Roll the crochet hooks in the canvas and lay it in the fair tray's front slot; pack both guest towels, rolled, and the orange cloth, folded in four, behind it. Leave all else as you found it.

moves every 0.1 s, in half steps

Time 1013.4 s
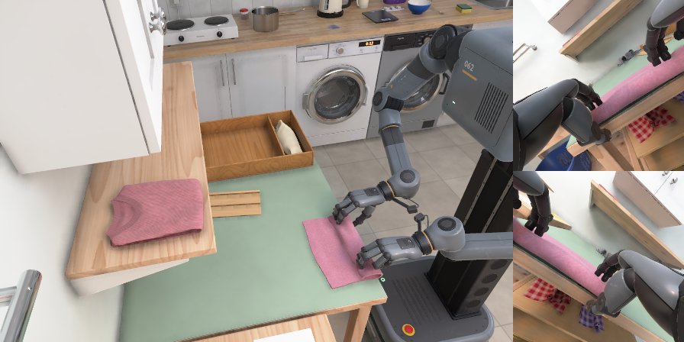C539 R562715446449585487417447484049t517515624i527580625m506580625r487540567e610664543 L570715406446584493583554516048t517485624i526421625m506420624r487460567e697663387

R510504501496500523500t500501500i500499500m500498500r500500499 L510504501496500523500t500498500i500501500m500501500r500500499
R510506501495500527500t500506499i500497499m500496499r500500498 L510504501495500525500t500494499i500504499m500503499r500500498
R510506501495500527500t500503500i500495500m500495500r500500499 L510506503495502527500t500497500i500505500m500505500r500500499
R510504503495500527500t500504500m500495500r500500501 L510504503497502526500t500496500r500500501
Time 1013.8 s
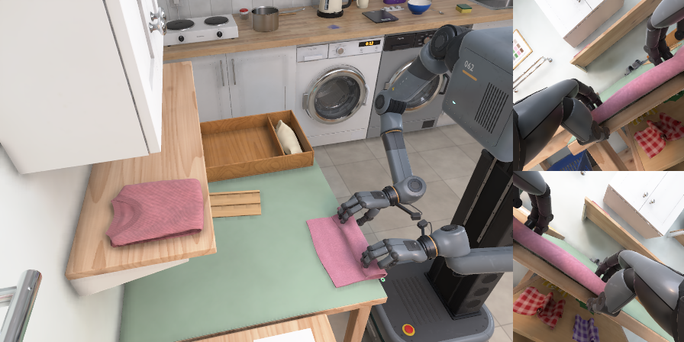C539 R564715447434573484428432487040t517519623i526576624m506576624r487540566e612665541 L572715406432573490571569513039t517480623i526425624m506424624r487460566e694661377

R510504503495500525500t500503500i500496500m500495500r500500501 L508504503497500524500t500497500i500503500m500504500r500500501
R512504501495498525500t500503500i500495500m500496500 L508504503495500525500t500500501i500501500m500502500
R510504501495498527500t500503500i500495500m500495500 L510504503495500525500t500497500i500502500m500502500r500500499
R510506501495500527500t500503500i500496500 L510506501497500524500t500499500i500501500m500502500r500501500
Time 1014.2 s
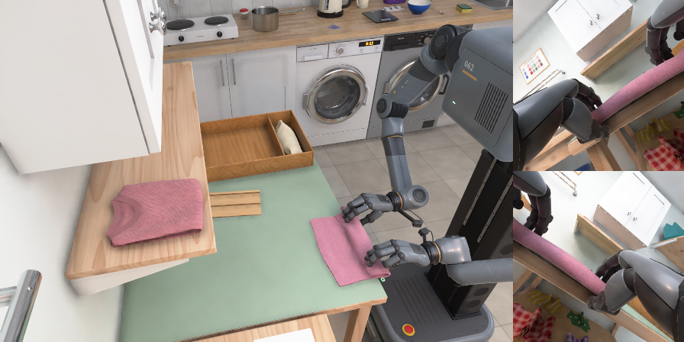C539 R565715447421558481443418489032t517522623i526571625m506571625r487540567e613667538 L573715407419558488557582511035t517478624i526427624m506427625r487460567e689661374

R510506501497500524500t500503500i500497500 L508506501496500523500t500496500i500504500m500505500r500500501
R506502501497500514500t500503500m500497499 L504502502497500514500t500497500i500501500m500502500r500500501
Rt500508498i500495499m500495498r500500497 Lt500492499i500503500m500503499r500499498
Rt501512497i499493498m500493497 Lt501487497i500506499m500506498r500500497
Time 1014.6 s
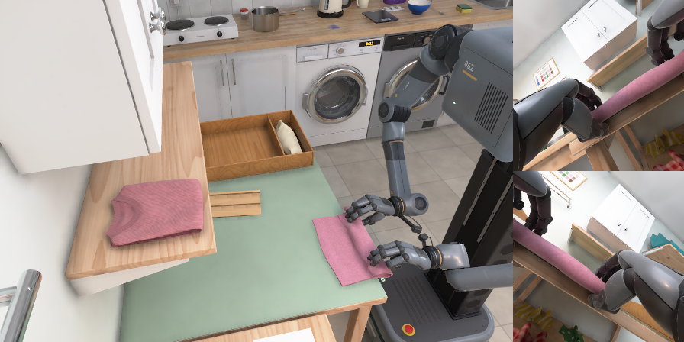C539 R567716447414547480453412491024t517527623i525568625m506567624r487540566e614668534 L574716407413548487547588509027t517473624i526429625m506430625r487460567e686663374

Rr500500497 Lt501488497i499507499m500507498r500500497
R500502500t500504500m500496500r500500497 Lr500500497
Rt500500501i500498500m500498500r500500497 Lt500498500r500500497
Rt500498501r500500497 Lt500501501i500502500m500502500r500500497
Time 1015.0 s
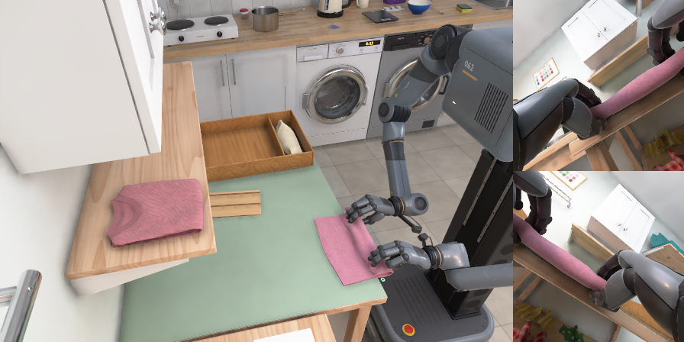C539 R567716447414548480453412491015t517532622i525565624m506564623r487540562e614668534 L574716407413548487547588509015t517465622i525434624m506434624r487459562e686663374

Rm500499500r500500497 Lt500502501i500501500r500500497
Rt500499500r500501498 Lr500499498
Rt500498500i500499500r500501500 Lt500501500
Rr500500502 Lt500501500m500501500r500500501
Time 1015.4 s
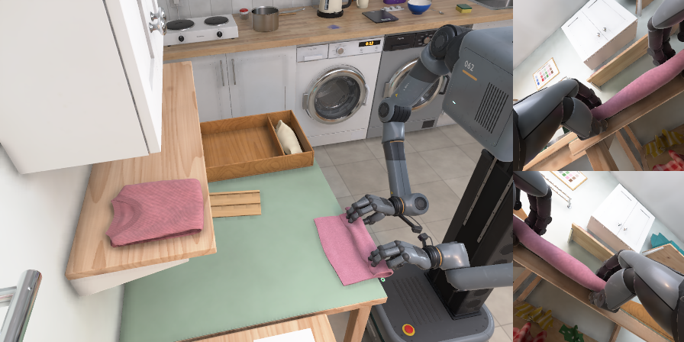C539 R567716447414548480453412491018t517529623i525565624m506564624r487541559e614668534 L574716407413548487547588509018t517468623i525434624m506434624r487459560e686663374

Rm500500501r500500503 Lt500501500r500500502
Rt500499501r500500503 Lt500501500r500500503
Rt500500501m500499500r500500503 Lr500500503
Rt500505499i500497500m500497499r500500501 Lt500495499i500503499m500503499
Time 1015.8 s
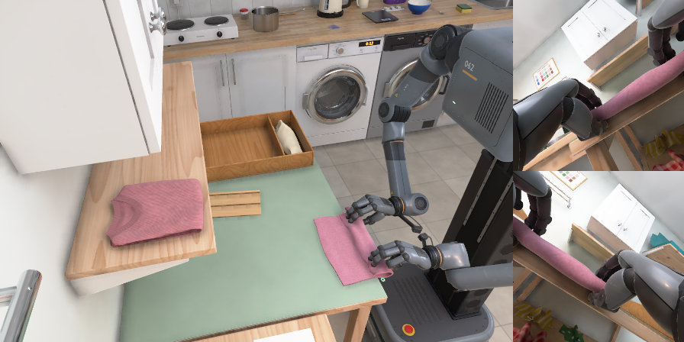C539 R567716447414548480453412491020t517528624i525565624m506564624r487541563e614668534 L574716407413548487547588509019t517469623i525434624m506434624r487459563e686663374

R498500500t500510497i500494499m500494498r500500498 Lt501490498i500505499m500505499r500500499
Rt501512497i499493499m500493498 L500500500t501489497i500506499m500506498r500500497
Rr500500497
R500498500502502498500r500500497 L500498500t501493498i500506499m500506498r500500497
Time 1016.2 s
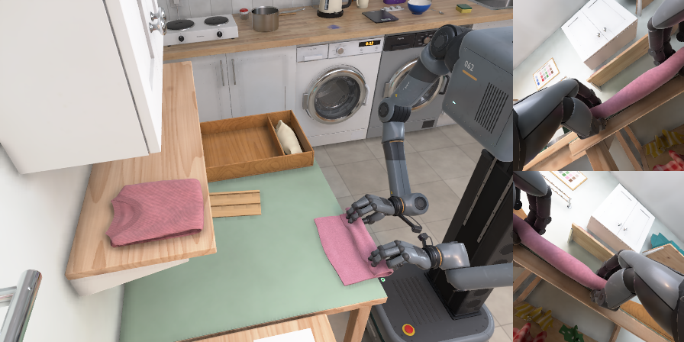C539 R567715447414548480453412491012t517534622i525563625m506562624r487541560e614668534 L574716407413548487547588509012t517464622i525435624m506435624r487459560e686663374

Rt501508498i499493498m500494498e494498501 L500498500
R500498502m500493498r500501498 L502498500r500499497
R500496502r500501498 L502498500500500498500t501493498i500506498
R500494500501500492500t501508498 L500494500501500492500m500506498e516494502
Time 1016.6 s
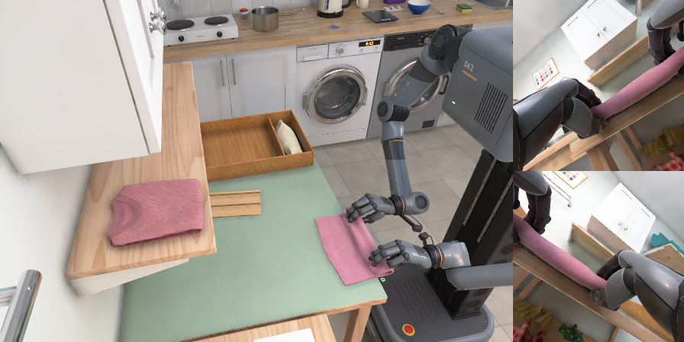C539 R567715447415549481452413491011t517534622i525562625m506561624r487542557e613668535 L574715407414549487549587509011t517464622i525436624m506436624r487458557e687662374

R500490500502500484500r500501499 L500490500503500486500r500499499
R502486500504500481500i499493498 L502486502504500481500
R502484500504500481500t501509498m500494498 L502484500504500479500
R500484500504500481500 L500484498504500481500
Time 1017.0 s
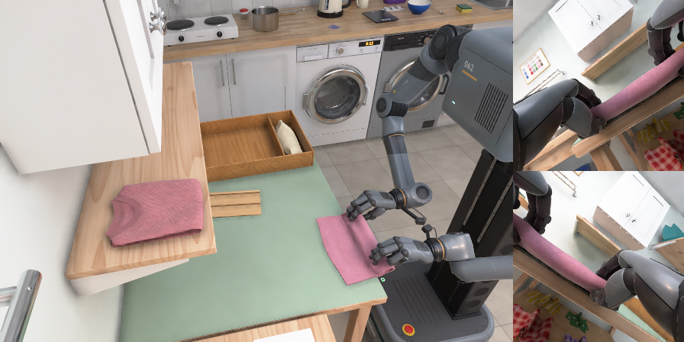C539 R567712447423562482440421488010t517534623i525561624m506560624r486543557e613667539 L575712407422562489561579511010t517464622i525436624m506437624r486457557e692660374

R498486500504500479500 L500486500504500481500
R498488500504502477500t501510497i499493498m500493497 L498488498504500477500
R496488500503502476500 L496488498503498474500
R496488500505500471500 L496488498505498471500t501492498
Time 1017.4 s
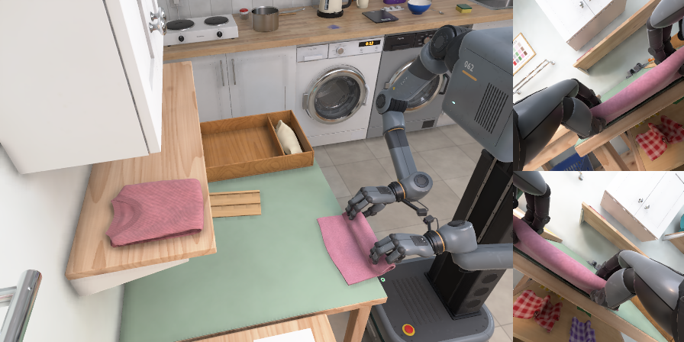C539 R567710447436575485426434486009t517534623i525560624m506560624r486543557e613665543 L575710407435575491574566514010t517464622i525437624m506438624r486457557e698658378

R494488501505500471500m500494498e493490515 L496488498505500471500
R492490501505500471500e491492509 L494488497505500471500
R492490499505500471500e493494507 L491488495505498471500i500505499
R492492499505500471500m500494498 L492490497505500471500
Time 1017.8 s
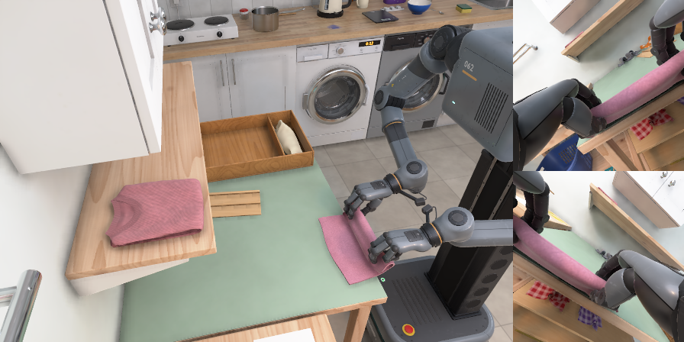C539 R566708447454588488413453484009t517533623i525560624m506559624r486543557e612663546 L574708407452588495586548517010t517464623i525437624m506438624r486457557e703661393

R492492499507500471500 L492496499505502471500t501491497i500505499
R490492497507500471500 L494498499505500469500i500505499
R490494497507500471500t501512496 L494498499505500467500m500504499
R490494499505500469500 L492496499507500467500
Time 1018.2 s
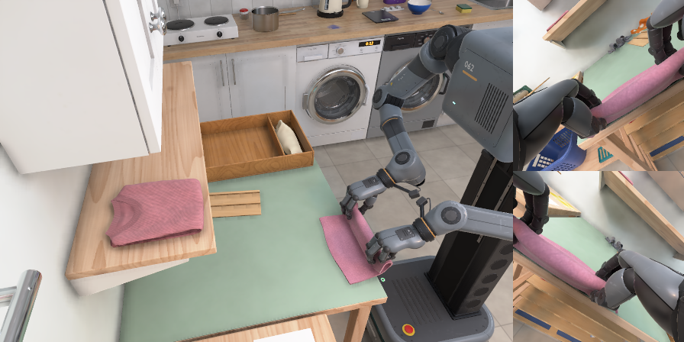C539 R565707447475597492405474482009t517532623i525559624m506558624r486543557e610663545 L573707406473596498595527518010t517465623i525438624m506438623r486457557e694662382

R490494499505502469500e481496490 L490494499507500469500m500504499
R488494499507500469500 L488494499505500469500t501490497i500505499m500504499
R488494497507500469500 L488496497505500467500
R485496495505500469500 L488498497507500469500m500504499
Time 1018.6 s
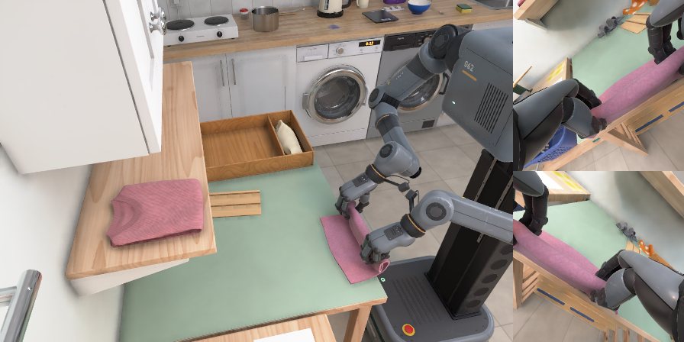C539 R563706446498600497402497481009t517532623i525559624m506558624r486543557e606662543 L571706406496600503598503519010t517465623i525438624m506439623r486457557e682665376

R486498497505500469500 L488498499507500469500i500505499
R488498499507500469500i500495499 L486498499507500469500m500504499
R488500497507500471500 L486498497505500469500t501489497
R486502497505502471500e473492477 L486500497505500469500
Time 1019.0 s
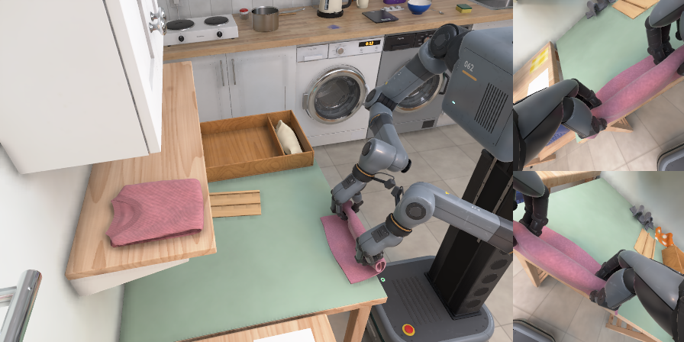C539 R561706446521598501404520482009t517532623i525559624m506558624r486543557e602662538 L569706406519598507596480518010t517466623i525439624m506440623r486457557e668668374

R486500497505502469500i500495498 L485502495507500469500i500505499m500504499
R484500498507500469500 L486502497507500469500t501488496
R486502497507500469500 L484500498505500469500
R486500497505500469500 L484500498505500469500t501487496i500506498m500505498
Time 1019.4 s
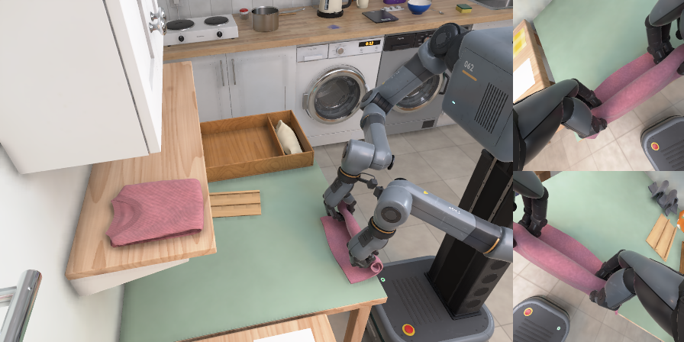C539 R559707446543590505411543484009t517532623i525558624m506557623r486543557e596660532 L566706405542590511589457517009t517466623i525439624m506440624r486457557e654669376

R486500497505500469500 L486502497507500471500
R486502497505500471500 L488502497505500473500
R488504497505500475500 L488502497505500475500m500504499
R488504497505500475500 L486504497505500475500
